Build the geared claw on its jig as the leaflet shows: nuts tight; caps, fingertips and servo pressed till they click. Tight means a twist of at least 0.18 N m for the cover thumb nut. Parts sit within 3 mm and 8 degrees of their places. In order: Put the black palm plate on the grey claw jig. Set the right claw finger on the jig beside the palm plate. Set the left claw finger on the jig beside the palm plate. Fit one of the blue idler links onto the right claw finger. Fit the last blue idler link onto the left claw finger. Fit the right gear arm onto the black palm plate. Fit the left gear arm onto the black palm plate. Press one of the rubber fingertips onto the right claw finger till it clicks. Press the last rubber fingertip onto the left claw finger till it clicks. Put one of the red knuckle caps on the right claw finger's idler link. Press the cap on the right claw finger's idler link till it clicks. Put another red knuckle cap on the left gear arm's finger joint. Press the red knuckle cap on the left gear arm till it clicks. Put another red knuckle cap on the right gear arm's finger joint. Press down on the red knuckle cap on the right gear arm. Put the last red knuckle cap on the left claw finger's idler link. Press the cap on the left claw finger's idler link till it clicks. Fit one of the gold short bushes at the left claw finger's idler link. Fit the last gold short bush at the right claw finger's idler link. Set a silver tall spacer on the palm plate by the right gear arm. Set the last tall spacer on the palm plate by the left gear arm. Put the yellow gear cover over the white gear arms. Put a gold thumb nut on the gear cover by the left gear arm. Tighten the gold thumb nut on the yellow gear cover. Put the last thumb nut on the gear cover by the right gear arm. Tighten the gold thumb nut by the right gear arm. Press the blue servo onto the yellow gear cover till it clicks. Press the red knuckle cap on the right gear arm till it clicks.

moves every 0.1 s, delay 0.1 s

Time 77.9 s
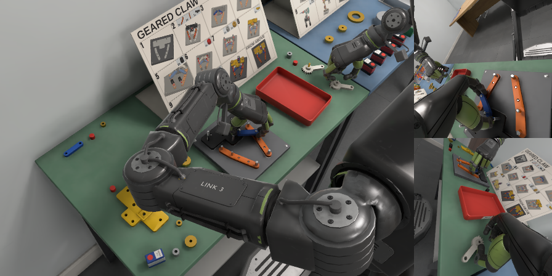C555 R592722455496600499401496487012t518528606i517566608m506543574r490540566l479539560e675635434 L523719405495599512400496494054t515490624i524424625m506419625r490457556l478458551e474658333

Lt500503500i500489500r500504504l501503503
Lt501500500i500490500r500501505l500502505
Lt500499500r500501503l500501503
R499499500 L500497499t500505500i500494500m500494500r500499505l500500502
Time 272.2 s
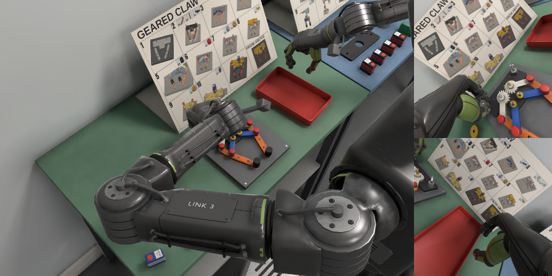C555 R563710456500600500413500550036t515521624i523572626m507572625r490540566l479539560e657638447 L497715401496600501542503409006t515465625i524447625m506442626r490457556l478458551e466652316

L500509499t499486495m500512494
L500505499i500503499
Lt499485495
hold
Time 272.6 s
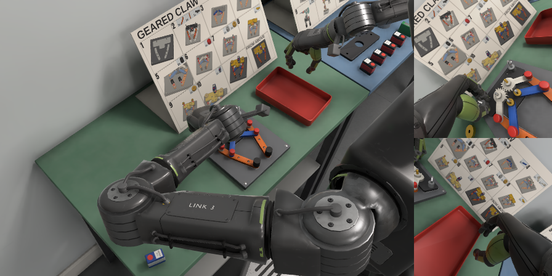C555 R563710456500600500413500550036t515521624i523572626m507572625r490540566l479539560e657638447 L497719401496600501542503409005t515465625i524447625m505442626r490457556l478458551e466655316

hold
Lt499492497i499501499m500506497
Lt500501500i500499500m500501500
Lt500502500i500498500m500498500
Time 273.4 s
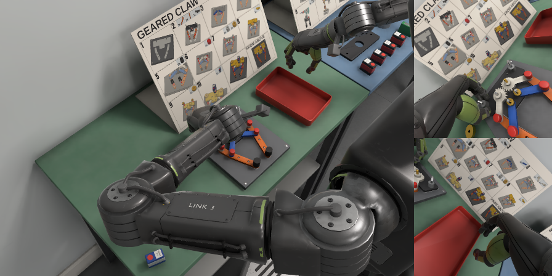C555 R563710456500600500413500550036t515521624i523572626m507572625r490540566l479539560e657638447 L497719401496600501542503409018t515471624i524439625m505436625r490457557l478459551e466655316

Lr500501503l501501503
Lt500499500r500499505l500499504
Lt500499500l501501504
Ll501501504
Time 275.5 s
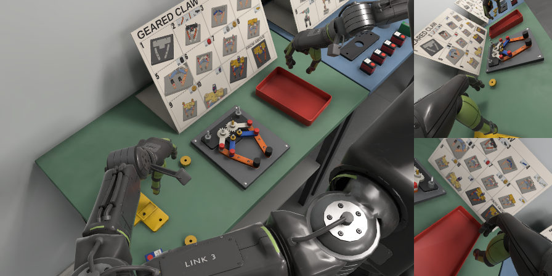C555 R563710456500600500413500550036t515521624i523572626m507572625r490540566l479539560e657638447 L467713367499600502466501406086t515504625i524403625m507402625r490460566l479461560e467639274

L471508466499524499500
L476512471500522500500
L485517482500516500500
L493515491500509500500
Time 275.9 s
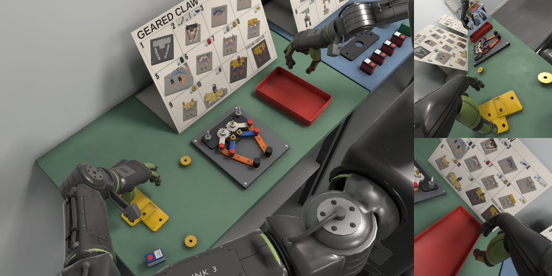C555 R562710456500600500413500549036t515521624i523572626m507572625r490540566l479539560e657638447 L457716354501600501440501420086t515504625i524403625m507402625r490460566l479461560e467642272

L498507496
hold
hold
hold
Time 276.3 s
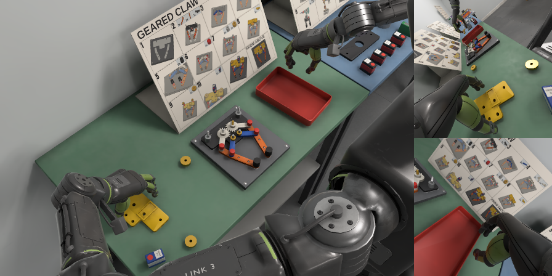C555 R563710456500600500413500550036t515521624i523572626m507572625r490540566l479539560e657638447 L455721352501600501434502425086t515504625i524403625m507402625r490460566l479461560e467644274

hold
L501499500
L501499501
hold
hold
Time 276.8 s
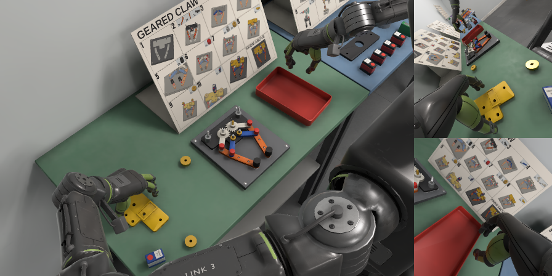C555 R563710456500600500413500550036t515521624i523572626m507572625r490540566l479539560e657638447 L455721352501600501434501425086t515504625i524403625m507402625r490460566l479461560e467644274

hold
L501501499499501500500
L502504498
L501508498
L501510499
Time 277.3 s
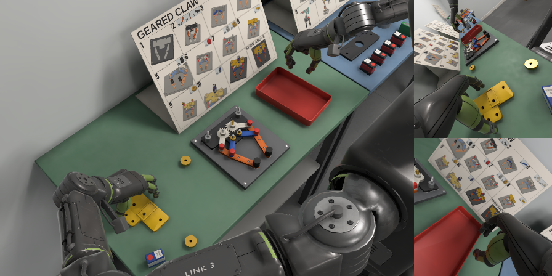C555 R563710456500600500413500550036t515521624i523572626m507572625r490540566l479539560e657638447 L455722352501600500433501426086t515504625i524403625m507402625r490460566l479461560e467645275

L501508499
L501506499500501500500
hold
hold
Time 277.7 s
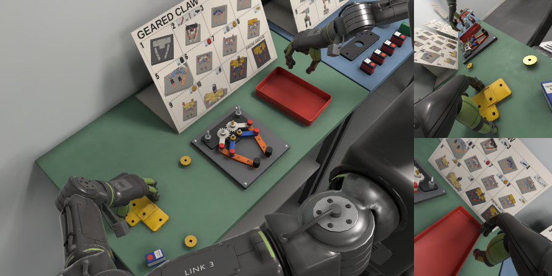C555 R563710456500600500413500550036t515521624i523572626m507572625r490540566l479539560e657638447 L455725352501600501433501426086t515504625i524403625m506403624r490460566l479461560e466646276

Lm500500501
hold
Lt500496500i500506500m500506501
hold
L500502499t500496500i500505500
Lt500496500i500505500
Lt500496500i500506500m500505500
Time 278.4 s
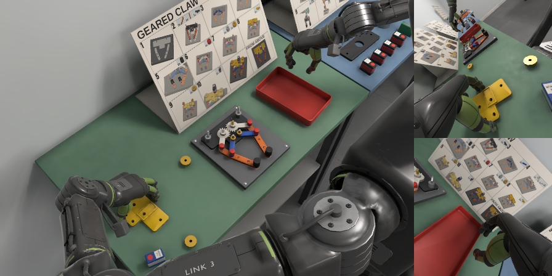C555 R563710456500600500413500550036t515521624i523572626m507572625r490540566l479539560e657638447 L455725352501600501432502426079t515501625i524409625m507404625r490460566l479461560e466647276

Lt500496500i500505500
Lt500497500i500501500m499502500
Lt500493501i499503501m499503501r500500498l500499499
Lt500489501i499505501m499505501r500500497l501500497
Li499505500r500500497l501500497
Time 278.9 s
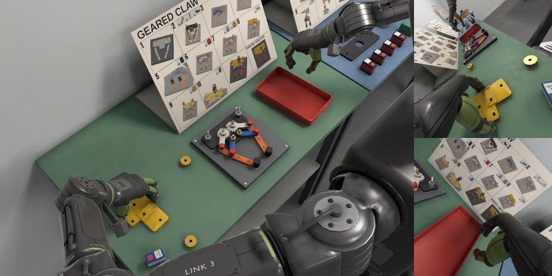C555 R563710456500600500413500550036t515521624i523572626m507572625r490540566l479539560e657638447 L455725352501600501432501426076t515500624i524411625m507405625r490460566l479461559e466647276

Li500506500r500500497l501500497
Lm500505500r500500497l501500497
Li500507500r500500497
L500500498t501490500r500500497l500500498
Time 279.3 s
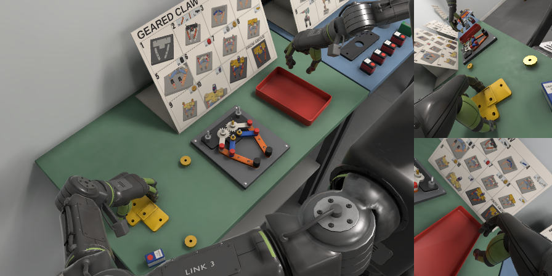C555 R563710456500600500413500549036t515521624i523572626m507572625r490540566l479539560e657638447 L455725352501600501432501426074t515498625i524411626m506406625r490460562l479461555e466647276

L500490499
L501477500t501490500i499508500r500499497l500499498e500488495
L504464503500498500500e501484491
L508459506500494500500e502484489
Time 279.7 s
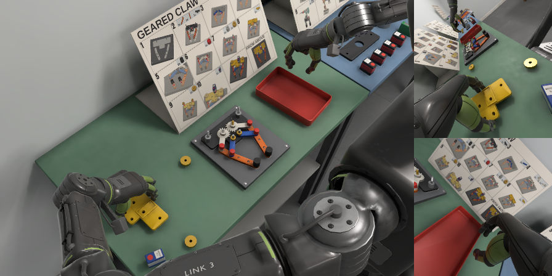C555 R562710456500600500413500550036t515521624i523572626m507572625r490540566l479539560e657638447 L455719352501600500433501426072t515497624i524411625m506409625r490459558l479460553e467642274

L515462514500486500500i499509500m500501500r499499499l500499499
L522470521500479500500
L528483527499476500500
L532494531499474500500r500499499l500499499
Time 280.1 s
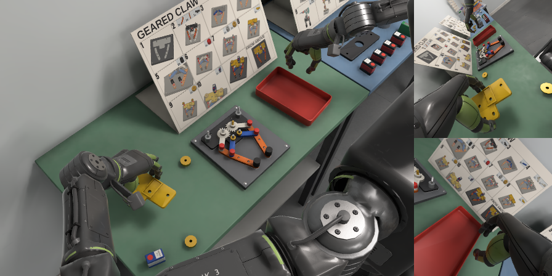C555 R563710456500600500413500550036t515521624i523572626m507572625r490540566l479539560e657638447 L462705359500600500453500412072t515497624i524411625m506409625r490459557l479459551e468638270

L532498531500476499500
L530498528501478499500
L529498526501479500500
Re500500499 L529498526500479500500e493505525
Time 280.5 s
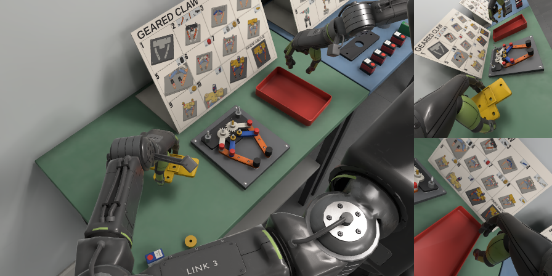C555 R563710456500600500413500550036t515521624i523572626m507572625r490540566l479539560e657638447 L476704373501600500486500401072t515497624i524411625m506409625r490458556l478458551e465636278

L529499527500478500500e494517530
Re499497501 L531500529500476500500e495521540
L534499533501474500500e497519553
L535497535501473501500
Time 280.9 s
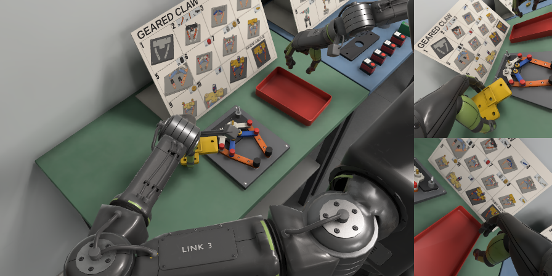C555 R563710456500600500413500550036t515521624i523572626m507572625r490540566l479539560e657638447 L487705384501600499515499401072t515497624i524411625m506409625r490458556l478458551e463642289

L534498534501472501500
L535500534501473500500
L533502532500474500500e522514570
L526506524500479501500e522511555
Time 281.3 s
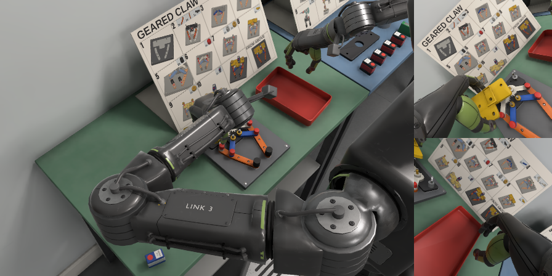C555 R563710456500600500413500549036t515521624i523572626m507572625r490540566l479539560e656637447 L502704400501600502554501416072t515497624i524411625m506409625r490458556l478458551e466650318

L517510515500486501500
L508508506500493500500
hold
hold
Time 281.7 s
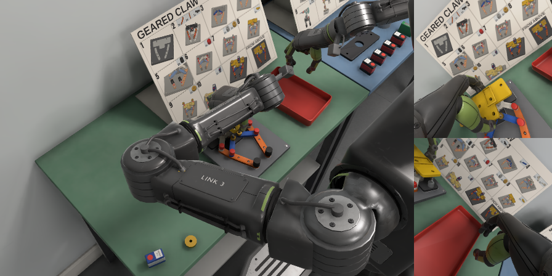C555 R563710456500600500413500550036t515521624i523572626m507572625r490540566l479539560e657637447 L511708408501600502572501430072t515497624i524411625m506409625r490458556l478458551e473654335

hold
hold
hold
L500501500500501502500
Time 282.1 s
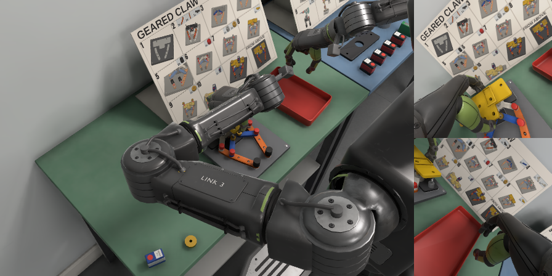C555 R563710456500600500413500549036t515521624i523572626m507572625r490540566l479539560e657637447 L510708408501600502572501430072t515497624i524411625m506409625r490458556l478458551e473654335

L499503500
L499504499500500501500
L499503498500500501500
L500502499
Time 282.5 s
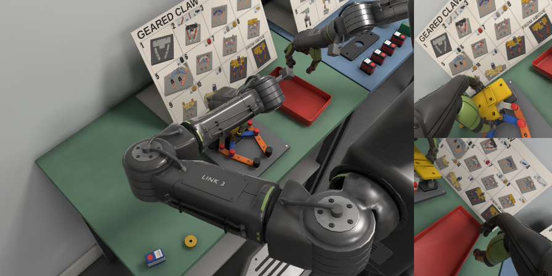C555 R563710456500600500413500550036t515521624i523572626m507572625r490540566l479539560e657637447 L510709408499600501571502430072t515497624i524411625m506409625r490458556l478458551e473655336

L500501499
L500503499
L500503499
hold
